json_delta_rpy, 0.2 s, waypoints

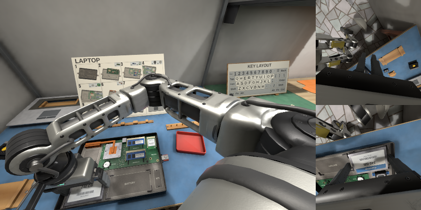R 325 39 21, -3 -6 -100, 50 86 -6, 107. L 289 289 197, 0 0 -100, 99 16 0, 16. Base. Head -39 39. Camera 106 -54 423, 60 -49 -63, -63 -78 0

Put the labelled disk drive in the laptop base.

{"right": {"position": {"x": 1.2, "y": 1.6, "z": -1.0}, "rotation": {"roll": 0.4, "pitch": -0.3, "yaw": 0.0}, "grip": 0.95}, "left": {"position": {"x": 0.5, "y": 0.2, "z": -0.8}, "rotation": {"roll": -0.1, "pitch": 0.4, "yaw": 0.4}}, "base": {"forward": -0.1, "left": 0.0, "turn_left": 0.0}, "head": {"pan": 0.2, "tilt": 0.0}}
